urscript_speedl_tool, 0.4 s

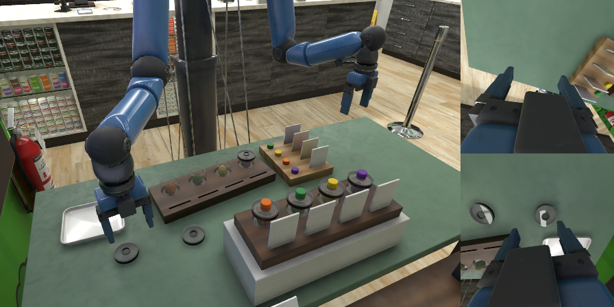R -223 535 479, 0 100 1, -86 1 -51, 78. L 430 454 954, 0 100 0, -83 0 -56, 94. Base. Camera 1466, 1 56 83, 100 -1 0

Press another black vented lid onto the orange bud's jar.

speedl(in_tool([0.011, 0.042, 0.047, 0.00, 0.00, 0.00]), a=5) # right
rq_move(43) # right
speedl(in_tool([0.000, 0.000, 0.000, 0.00, 0.00, 0.00]), a=5) # left
rq_move(0) # left
set_base([0.000, 0.000, 0.000])
